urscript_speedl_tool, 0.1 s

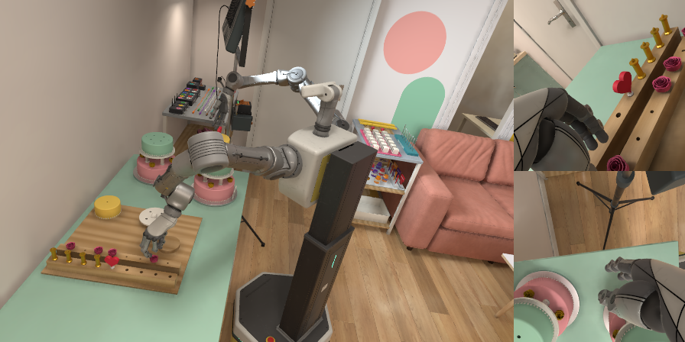R -163 685 1719, -69 41 -59, 31 91 27, 45, tips 26 88 116, 35 145 115, 6 155 121, -23 146 116. L -246 921 923, -2 100 -4, 57 4 82, 37, tips 14 -24 134, 25 -77 135, 7 -78 135, -11 -43 71. Base. Camera 1027, 7 50 86, 99 -15 0

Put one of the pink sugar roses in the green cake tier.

speedl(in_tool([0.004, 0.003, 0.001, 0.00, 0.00, 0.00]), a=5) # right
rq_move(144) # right
set_thumb([0.000, 0.000, 0.000]) # right
set_index([0.000, 0.000, 0.000]) # right
set_middle([0.000, 0.000, 0.000]) # right
set_ring([0.000, 0.000, 0.000]) # right
speedl(in_tool([0.000, 0.000, 0.000, 0.00, 0.00, 0.00]), a=5) # left
rq_move(164) # left
set_thumb([0.000, 0.000, 0.000]) # left
set_index([0.000, 0.000, 0.000]) # left
set_middle([0.000, 0.000, 0.000]) # left
set_ring([0.000, 0.000, 0.000]) # left
set_base([0.000, 0.000, 0.00])
